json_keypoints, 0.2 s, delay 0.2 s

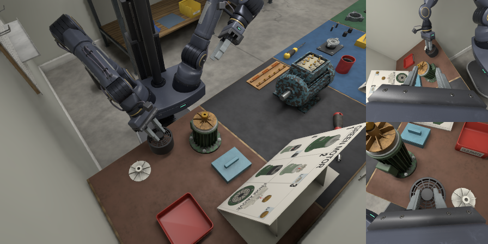R 457 -157 97, 42 32 -85, 60 -80 -1, 33. L 380 137 294, 27 -80 -54, -79 14 -59, 46. Base. Camera 976 -234 795, -59 21 -78, 43 90 -9
{"right": {"points": [406.4, -195.4, 199.1, 440.9, -136.2, 97.1, 472.3, -178.4, 96.8]}, "left": {"points": [347.7, 233.0, 358.8, 353.9, 141.8, 274.4, 405.9, 132.9, 313.3]}, "base": [0.0, 0.0, 0.000]}

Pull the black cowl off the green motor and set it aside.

{"right": {"points": [405.7, -194.9, 173.9, 450.7, -149.7, 71.8, 462.4, -166.0, 71.7]}, "left": {"points": [380.5, 204.1, 364.5, 374.6, 130.2, 264.6, 418.1, 101.7, 304.7]}}
